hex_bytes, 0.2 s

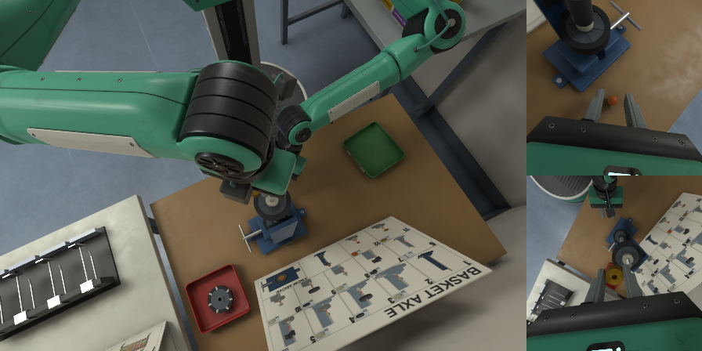R -42 418 114, -1 100 0, 94 0 -33, 28. L -21 769 207, -27 84 -47, -87 0 49, 33. Base. Camera 812, -6 95 30, 100 7 0

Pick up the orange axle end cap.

8028EC81B800800800D4478D8018AF800800800B20800800800
